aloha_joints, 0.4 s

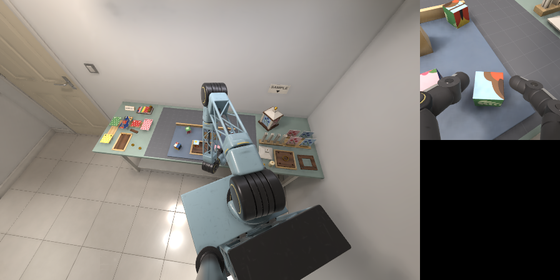R joints 8 87 10 124 47 -84 108, 485 -163 71, 43 -71 -56, -85 -52 1, 57, tips 0 -42 176, 30 124 157, 0 39 178, -30 125 157. Torso joints 835. Base. Head -22 57. Camera 5 177 1153, 50 -20 -84, -37 -93 0
[0.144, 1.520, 0.172, 2.166, 0.826, -1.457, 1.882, 0.37, 0.000, -0.042, 0.176, 0.030, 0.124, 0.157, 0.000, 0.039, 0.178, -0.030, 0.125, 0.157, 0.835, 0.000, 0.000, 0.000, -0.382, 0.999]

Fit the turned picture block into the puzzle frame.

[0.142, 1.542, 0.169, 2.141, 0.822, -1.455, 1.881, 0.27, 0.000, -0.034, 0.176, 0.030, 0.125, 0.157, 0.000, 0.032, 0.178, -0.030, 0.125, 0.156, 0.835, 0.000, 0.000, 0.000, -0.381, 0.999]
